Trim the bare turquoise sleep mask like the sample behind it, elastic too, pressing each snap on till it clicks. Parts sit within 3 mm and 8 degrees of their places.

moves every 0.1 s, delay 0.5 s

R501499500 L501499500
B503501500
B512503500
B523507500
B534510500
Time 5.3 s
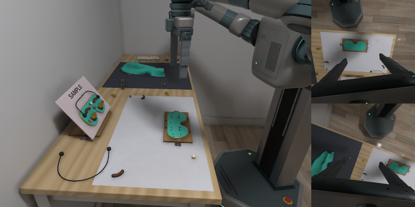C528 R538558540500600500514500401128e560507620 L518559426500600500514500401128e580504370

B542512500
B547514501
B548514501
B547514500
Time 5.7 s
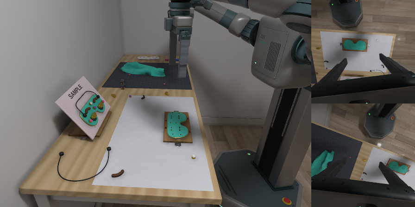C528 R534558538500600499514499401128e555507618 L514558425499600500514500401128e575504368

B543513500
B536511500
B527507501
B517504500
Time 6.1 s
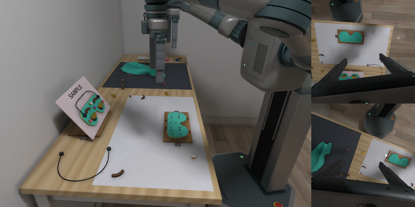C528 R514559529500600500514500401128e537507609 L494559416500600500514500401128e557504359

hold
hold
L503498501
hold
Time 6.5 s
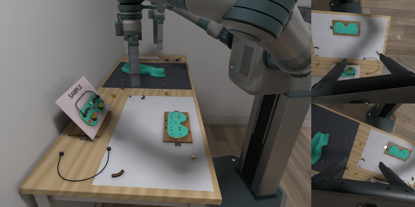C528 R499559521501600500514500401128e522506603 L479559408500600500514500401128e542504352

hold
hold
hold
hold
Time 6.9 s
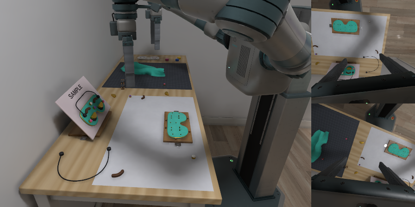C528 R499558522500600500514500401128e520506602 L479558408500600500514500401128e541504351

L499505500500495500475
L495513500500488500460
L488528499500475500460
L483540499500464500462
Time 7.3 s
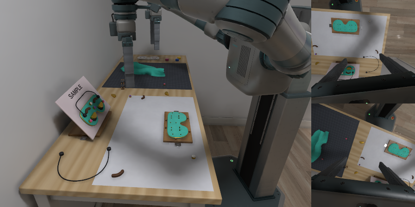C528 R498559521500600500514500401128e520507602 L478559408500600500514500401128e540504352

L479550498500456500500
L476556498500451501475e484520508
L475561498500449501500e483522509
L475564498500448501500e481524511
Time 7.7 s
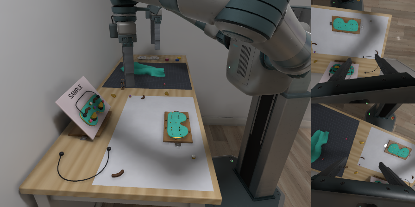C528 R498558521500600500514500401128e520507602 L476562408500600500525500403083e539506352

L475566498500448501500
L475569498500448501500
L476572498500449501500
L477573499500452501500
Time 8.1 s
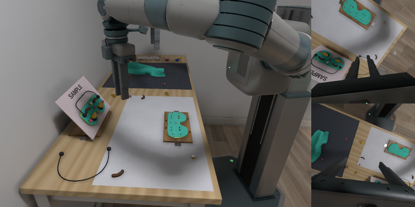C528 R498559521500600500514500401128e520507602 L469580408501600500569500428029e535512354

L482566498500460501500
L487554499500471501500e485527514
L493537499500482501500e490518510
L497523500e493513507
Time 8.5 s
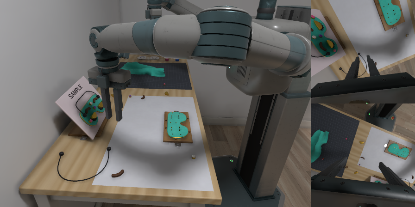C528 R498558521500600500514500401128e520506602 L462599407500600500595500470029e530518356

L500513500
hold
hold
L501501500
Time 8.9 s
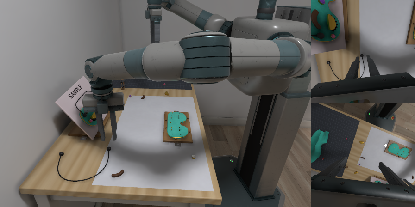C528 R498559521500600500514500401128e520507602 L455620407500600500599500513029e524530361

L501500500
hold
hold
hold
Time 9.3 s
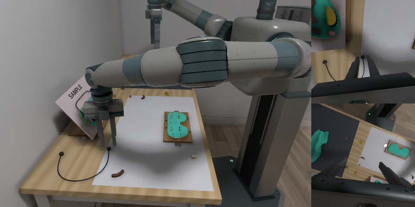C528 R498558521500600500514500401128e520507602 L455624407500600500599500516029e524532362

hold
hold
L502498499
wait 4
L500504499
L499508499
L499512499
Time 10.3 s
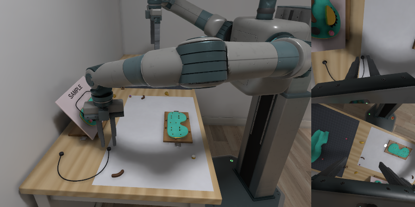C528 R498558521500600500514500401128e520507602 L455624407500600500599500516029e524532361

L499512499
L500510499
L500506499
L501503500
L501501500
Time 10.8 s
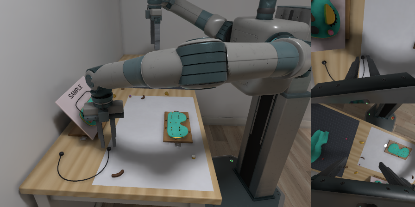C528 R498558521500600500514500401128e520507602 L455626407500600500599500516029e523533362

hold
L501499500500500500470
hold
hold
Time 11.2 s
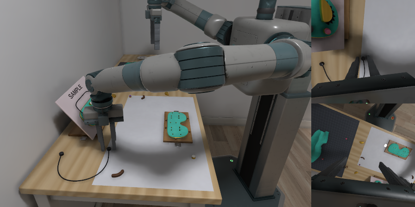C528 R498558521500600500514500401128e520507602 L454629406500600500599500516029e523535362

hold
hold
hold
L501493500
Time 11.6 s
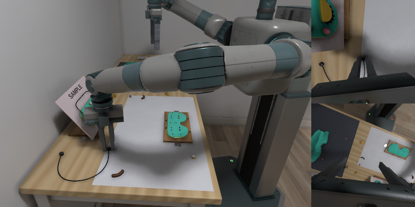C528 R498558521500600500514500401128e520507602 L454629406500600500599500516015e523535362

L502486500500501500500
L509478502500506500500
L518473504500514500500
L534470509500527500500
L549470513500540500500
L560477516500550499500e520484477
L567486518500556499500e520487478
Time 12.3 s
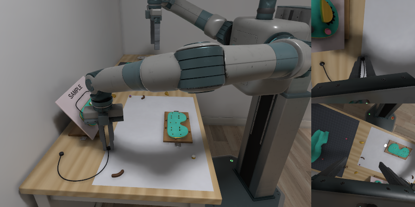C528 R498558521500600500514500401128e520507602 L454628406500600500599500516015e523534362

L570494519500558499500
L572498520500559499500
L572499520500560499500
L572500520500560498500e511498488
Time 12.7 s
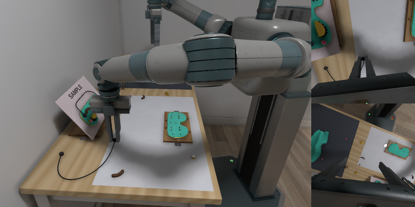C528 R498558521500600500514500401128e520507602 L465618409499600500599501485015e529527355

L571500519500558498500
L567501518500555499500
L555505515500545499500
L541509511500534499500
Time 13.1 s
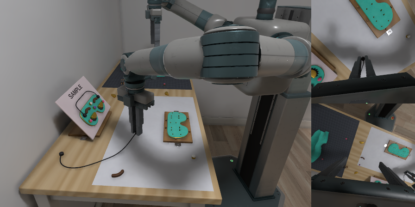C528 R498558521500600500514500401128e520507602 L486616416499600500571501430015e535525348

L525512506500520499500
L513512503
L506509501
L503506501
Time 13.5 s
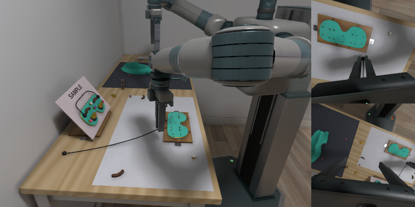C528 R498558521500600500514500401128e520507602 L508616422499600500517500401015e538525345

hold
hold
hold
hold
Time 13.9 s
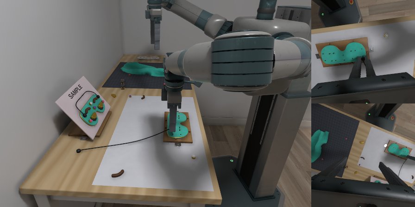C528 R498558521500600500514500401128e520507602 L515619424500600500494500400015e537527345

hold
L501500500
hold
hold
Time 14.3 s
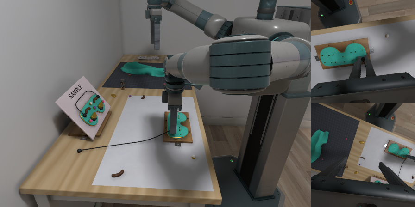C528 R498558521500600500514500401128e520507602 L516621424500600500493500400015e537528346

hold
L500503500
L499506499500499500500
L499507499e498502501
L500506500
L500505500500499500500
L501505500
L501506500
L501508500
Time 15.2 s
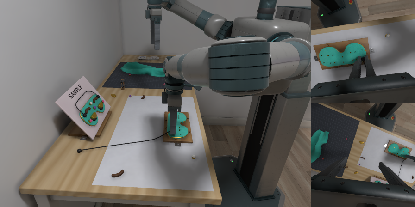C528 R498558521500600500514500401128e520507602 L515622424500600500494500400015e537529346

L501511500
L500510500
hold
hold
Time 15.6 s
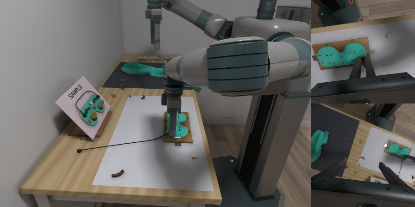C528 R498558521500600500514500401128e520506602 L515623424500600500495500400015e536529346

L501509499
hold
hold
L501503499
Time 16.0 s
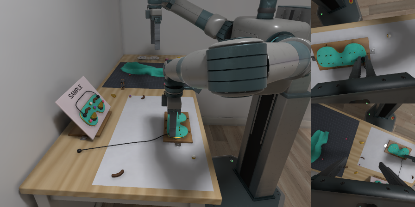C528 R498558521500600500514500401128e520507602 L515625424500600500495500400015e536530346

L501499499500500500510
L501498500500500500507
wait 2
L501497500
L501492500
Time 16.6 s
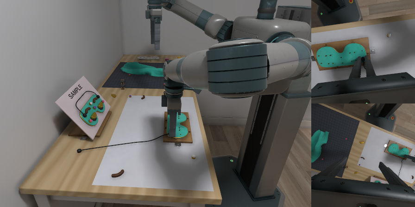C528 R498559522500600500514500401128e520507602 L515625424500600500495500400015e536530346

L500486499500499500500
L496479497500494500500
L490475494500485500508
L478479489500471500500e506487497
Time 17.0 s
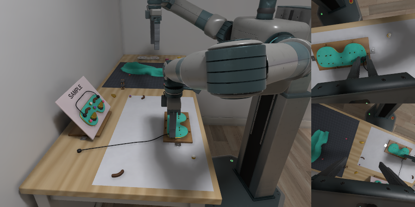C528 R498558521500600500514500401128e520507602 L515625424500600500495500400022e536530346

L467485484500458500500e505491497
L459492481500449499500e502496499
L454496479500443499500
L452498479500440499500
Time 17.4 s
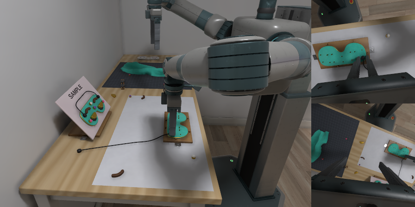C528 R498558521500600500514500401128e520506602 L515620423500600500498500400024e537527345

L451499480500439500500e495503504
L450499482501439500500e492501508
L449499483501439501500
L448499484501438501500
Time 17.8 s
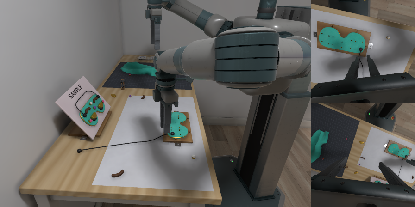C528 R498558521500600500514500401128e520507602 L504616419501600500542500409030e539525345

R501500500 L448499485500438501500
L448499487500438501500e483502519
L448499488500438501500e482500522
L448499490501439501500
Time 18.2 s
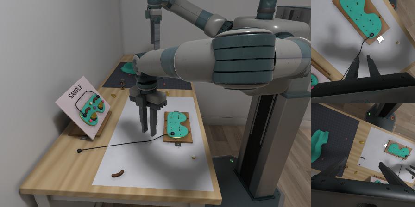C528 R498558521500600500514500401128e520506602 L488616412502600502589499454030e537525346

L447499491500439502500
L447499492500439502500
L447499494500438502500
L447499495500438502500
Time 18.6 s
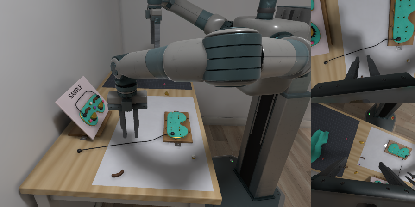C528 R498559521500600500514500401128e520507602 L471616408500600503598499521030e532526352

L447500496500438502500
L448503498499440502500e472513550
L451507499499444502500e472517554
L460514501499454502500
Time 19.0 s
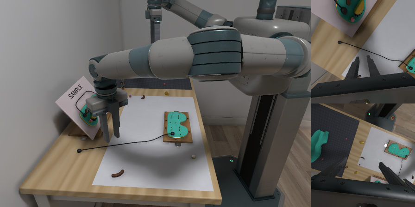C528 R498559521500600500514500401128e520507602 L454616405498600503563499577030e525527360

L471518501499466502500
L484518500499479502500
L493515500
L498510499
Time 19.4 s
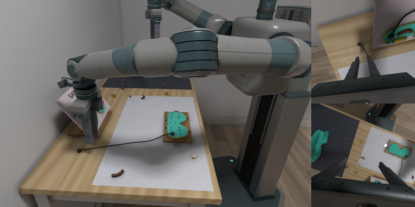C528 R498559521500600500514500401128e520507602 L437616404496600500501500600030e517530374

L500506499
hold
L501501500
hold
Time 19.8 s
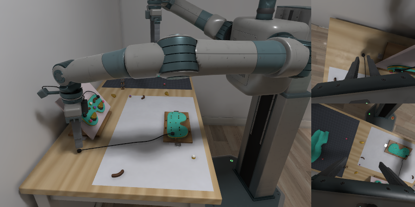C528 R498559522500600500514500401128e520507602 L428622404495600498465500594030e512536384

hold
hold
L502501499500495500500
L502503499500490500500
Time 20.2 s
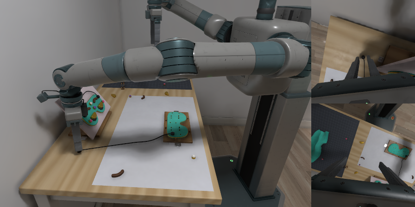C528 R498559522500600500514500401128e520507602 L427624404494600498463500593030e512537384

L501505500500488500500
L501506500500490500500
L501508500
L502509499
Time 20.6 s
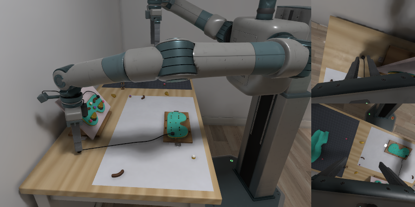C528 R498559522500600500514500401128e520507602 L427624404494600498463500593030e512537384

L502508499
L502505499
hold
hold
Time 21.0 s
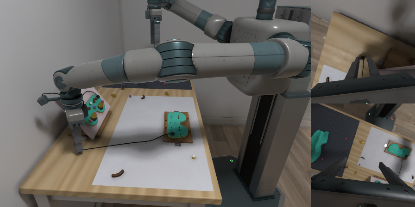C528 R498559522500600500514500401128e520507602 L427626404495600497453500588030e512538385

L501500500500499500470
hold
hold
hold
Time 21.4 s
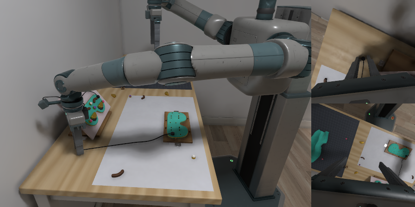C528 R498559521500600500514500401128e520507602 L427629404495600497452500587030e512540385

hold
hold
L502493499
L503486499500502500500
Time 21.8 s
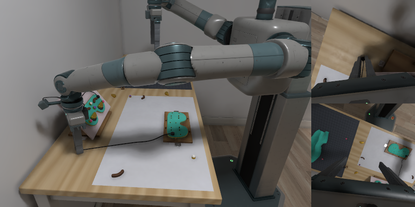C528 R498559522500600500514500401128e520507602 L427629404495600497451500587015e511540386

L508477499500507501500
L517473500500514500500
L531469501501527500500
L545469503501539500500
L555476505501549499500
L561486508500555499500
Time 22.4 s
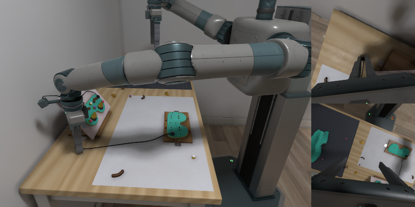C528 R498559522500600500514500401128e520507602 L428626404495600497453500588015e512538384

L563494512500557499500e526486460
L563498516501559499500
L562499520501559499500
L561500524501559499500
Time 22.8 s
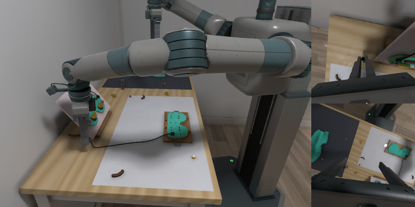C528 R498559522500600500514500401128e520507602 L437618404493600498480500598015e517530375

L559500528500559499500
L557499532500559499500e507500491
L554499536500559499500e501500499
L552499538500559499500e497500504
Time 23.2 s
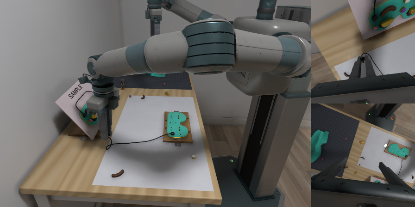C528 R498559521500600500514500401128e520507602 L458616409494600503548501588015e528524358

L549500541500559499500e493502508
L547500544500559499500e488502515
L545500546500559499500e484503521
L543499549500559499500e481502526
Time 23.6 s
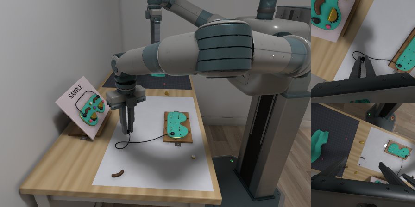C528 R498559521500600500514500401128e520507602 L476616418497600505591501541015e531523353

L540499550501559499500e479502531
L539499551501558499500
L538500551500558499500
L539499551500558499500
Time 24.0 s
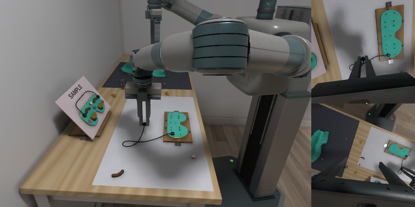C528 R498559521500600500514500401128e520507602 L489616430500600505599501486015e530523355

L539500548500557500500e477504546
L539500544501554500500e481501543
L533505534501544500500e484506537
L525509525501533499500e488508527
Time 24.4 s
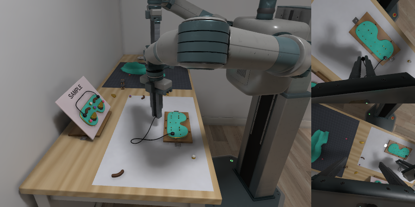C528 R498559521500600500514500401128e520507602 L502616446504600504570500429015e524523364

L516512514500520499500e491512517
L509512506e495510508
L504509502
L502505500
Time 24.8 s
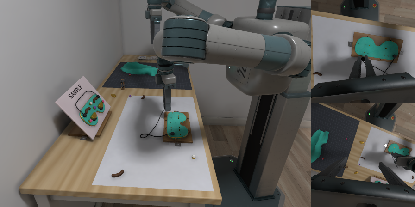C528 R498559522500600500514500401128e520507602 L515616463505600500511500401015e515524381

hold
hold
L501500499
hold
